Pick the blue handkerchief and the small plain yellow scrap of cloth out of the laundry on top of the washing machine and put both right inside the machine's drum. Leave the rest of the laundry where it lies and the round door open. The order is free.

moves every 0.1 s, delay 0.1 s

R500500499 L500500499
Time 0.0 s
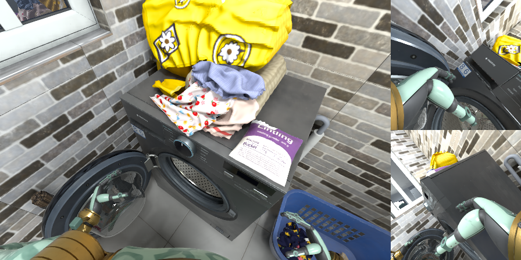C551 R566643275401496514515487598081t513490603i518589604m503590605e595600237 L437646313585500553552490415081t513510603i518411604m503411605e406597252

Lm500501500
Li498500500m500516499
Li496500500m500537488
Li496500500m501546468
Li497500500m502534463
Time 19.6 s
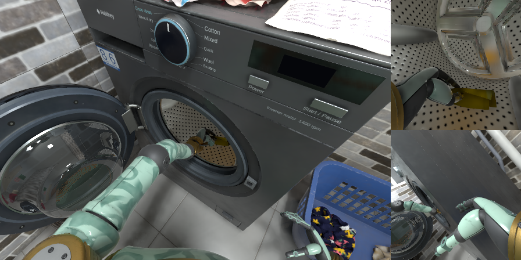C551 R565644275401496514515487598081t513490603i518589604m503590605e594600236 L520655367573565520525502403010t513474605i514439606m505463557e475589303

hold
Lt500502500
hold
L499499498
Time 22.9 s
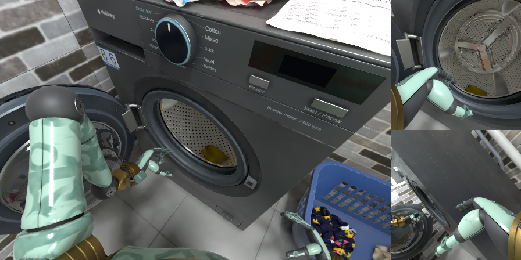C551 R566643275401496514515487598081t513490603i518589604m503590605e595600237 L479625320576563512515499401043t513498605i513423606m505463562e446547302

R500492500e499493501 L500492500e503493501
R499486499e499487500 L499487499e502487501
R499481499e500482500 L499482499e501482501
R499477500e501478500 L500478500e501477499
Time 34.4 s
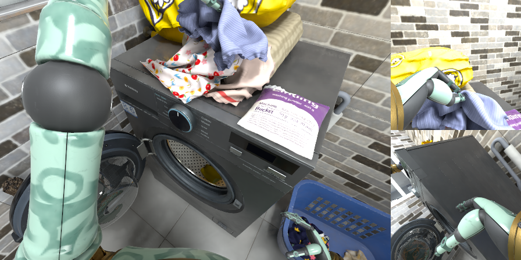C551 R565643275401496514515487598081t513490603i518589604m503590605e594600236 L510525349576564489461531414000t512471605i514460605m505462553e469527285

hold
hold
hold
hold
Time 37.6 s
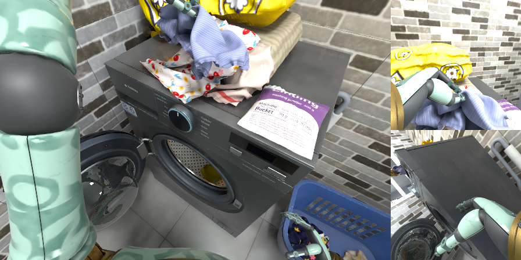C551 R565643275401496514515487598081t513490603i518589604m503590605e594600236 L498526342575563480457524413000t512471605i514460605m505462553e464524282

L459520477492503503500
L461526478492502504500
L465532479493501504500
L469537480494499504500
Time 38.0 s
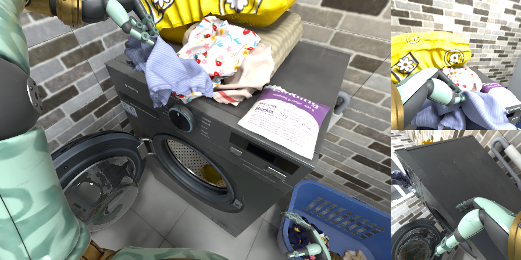C551 R566643275401496514515487598081t513490603i518589604m503590605e594600236 L482534333573563471454513412000t512471605i514460605m505462553e459521277

L475542482495498504500
L481545484496498504500
L486548487497497503500
L490550490497496503500
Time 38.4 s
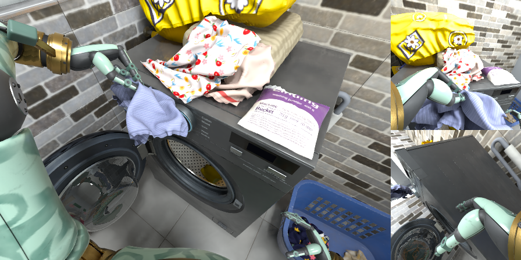C551 R566643275401496514515487598081t513490603i518589604m503590605e594600237 L471555325571563469456504410000t512471605i514460605m505462553e458519275

L494550491498495503500
L497550492499494503500
L499551492499494502500e496507514
L500551493500494502500e492510517
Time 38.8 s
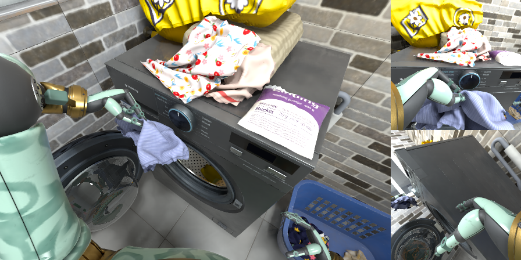C551 R566644275401496514515487598081t513490603i518589604m503590605e594600237 L469577321571565473464500407000t512471605i514460605m505462553e458521278

L502550494500493502500
L504550494500491501500
L507550494501490500500
L511549495502490499500
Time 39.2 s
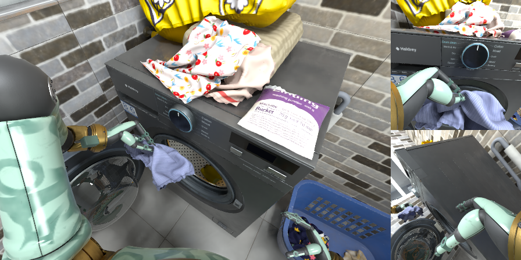C551 R566644275401496514515487598081t513490603i518589604m503590605e594600237 L471600319574565482476500403000t513471605i514460605m505462553e453527287

L515545497503489499500
L517539498503488499500
L513527499503490499500
L508515499502494500500
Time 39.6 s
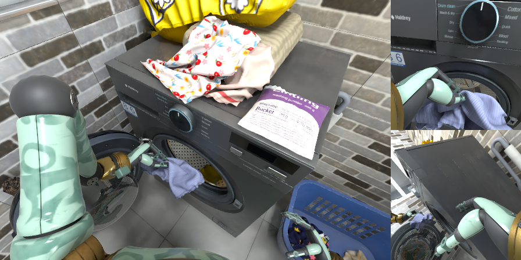C551 R566644275401496514515487598081t513490603i518589604m503590605e595600236 L477617318577564495491504400000t513471605i514460605m505462553e448540298

L504506499501497500500
L501502500
hold
hold
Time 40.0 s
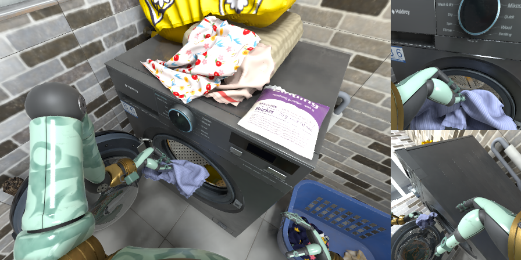C551 R566644275401496514515487598081t513490603i518589604m503590605e594600236 L480622319577563501497506400000t513471605i514460605m505462553e447545301

hold
hold
L500499500
L500498500
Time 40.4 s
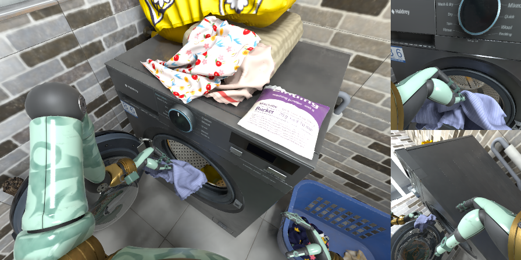C551 R566644275401496514515487598081t513490603i518589604m503590605e594600236 L480622319577563501497505400000t513471605i514460605m505462553e448545301

hold
hold
hold
hold
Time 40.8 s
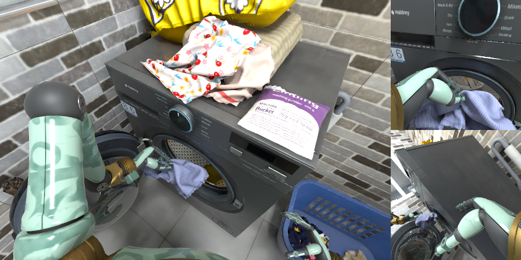C551 R566644275401496514515487598081t513490603i518589604m503590605e594600236 L480621319577564501497505400000t513471605i514460605m505462553e448545301

hold
hold
R499501499 L500502499
R499506499e500507501 L500506499e503507501
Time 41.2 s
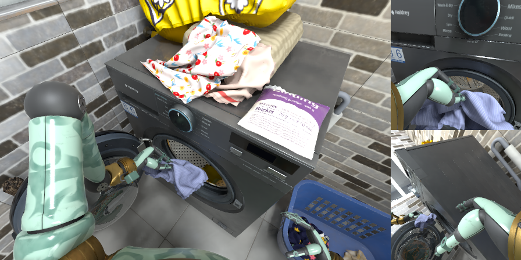C551 R566644275401496514515487598081t513490603i518589604m503590605e594600236 L480621319577563501497506400000t513471605i514460605m505462553e448545301

R499511500e500512500 L499512500e503513500
R500516500e500517500 L499516500e502517500
R500520499e498522501 L499520499e500521501
R499525499e495526502 L499525499e499526503
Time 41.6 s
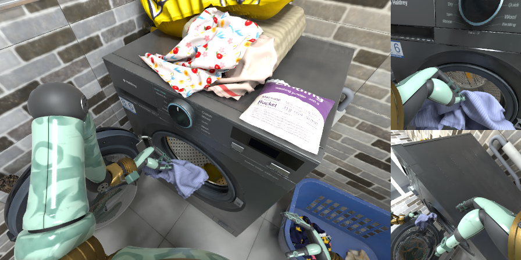C551 R566644275401496514515487598081t513490603i518589604m503590605e594599236 L480622319577563501497506400000t513471605i514460605m505462553e448544301

R499523500e497524501 L499523500e500524502
R499520500e499522501 L500521499e501522501
R500518500e500519501 L500519499e501519500
R500519500e500520501 L499519499e500519500
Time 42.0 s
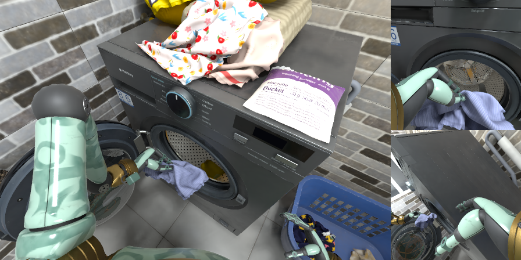C551 R565645275401496514515487598081t513490603i518589604m503590605e593601237 L480623319577563501497505400000t513471605i514460605m505462553e448546302

R500520499e500521500 L499520499e500520500
R499521499e499522500 L499521500e501521500
R499519500e500520500 L500519500e501520500
R499517500e501518501 L500518499e501518500
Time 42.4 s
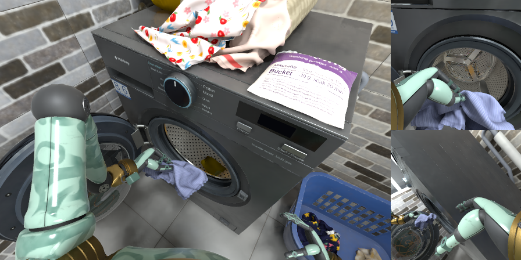C551 R566645275401496514515487598081t513490603i518589604m503590605e593602237 L480623319577563501497505400000t513471605i514460605m505462553e448547302

R500519499e500519501 L499519499e501520500
R500520499e499521500 L499520500e501521500
R499520500e499521500 L500520500e500521501
R499518500e500519501 L500519499e500519500
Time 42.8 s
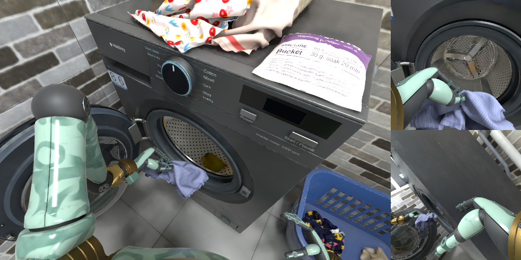C551 R566645275401496514515487598081t513490603i518589604m503590605e593601237 L480623319577563501497506400000t513471605i514460605m505462553e448546302

R499519500e500520501 L499519499e500520500
R500520500e499521500 L499520499e501521500
R500519499e500520500 L499519500e501520500
R500518499e501519500 L500518500e501519500
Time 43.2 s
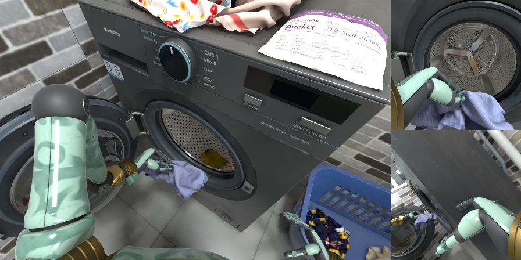C551 R566645275401496514515487598081t513490603i518589604m503590605e593601237 L480623319577563501497505400000t513471605i514460605m505462553e448546302

R500518500e500519501 L500519499e501519500
R499516500e502517501 L499517499e501518499
R499512500e504512499 L499512500e501513497
R499507499e503507499 L500507500e501507498
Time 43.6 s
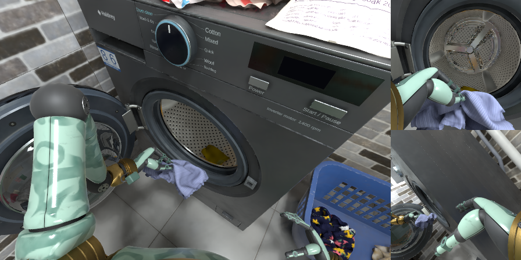C551 R566644275401496514515487598081t513490603i518589604m503590605e594600237 L480622319577563501497506400000t513471605i514460605m505462553e448545302

R500502499 L500502499
hold
R499500500
hold
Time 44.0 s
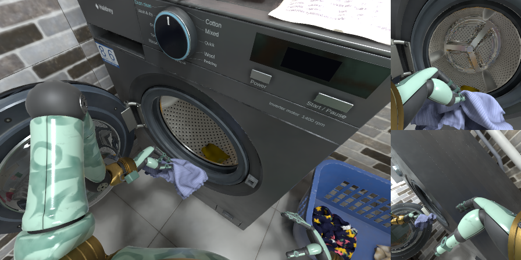C551 R566643275401496514515487598081t513490603i518589604m503590605e595600237 L480621319577564501497506400000t513471605i514460605m505462553e448544301

hold
hold
hold
hold
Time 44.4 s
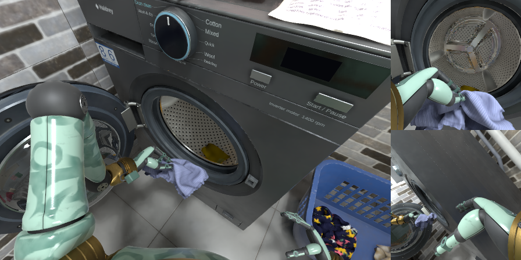C551 R566643275401496514515487598081t513490603i518589604m503590605e595600237 L480621319577563501497506400000t513471605i514460605m505462553e448545301

hold
hold
hold
hold
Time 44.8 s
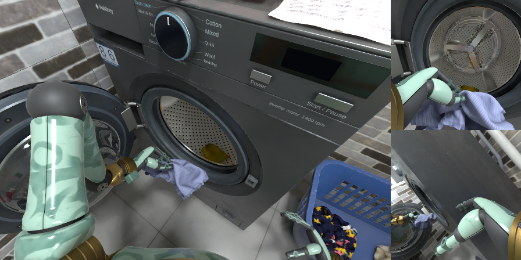C551 R566644275401496514515487598081t513490603i518589604m503590605e595600237 L480621319577563501497506400000t513471605i514460605m505462553e448545301

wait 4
L500500501
L504500506
L510501512501499500500
L519503523
L526505533502498500500
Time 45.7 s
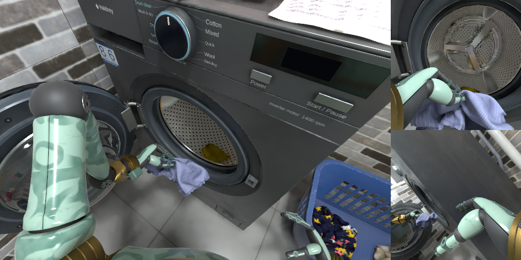C551 R566644275401496514515487598081t513490603i518589604m503590605e595600237 L482621322577563502497506400000t513471605i514460605m505462553e450544301

L531507537502498500500
L533510539503498501500
L533514539503497501500
L532518538503497501500
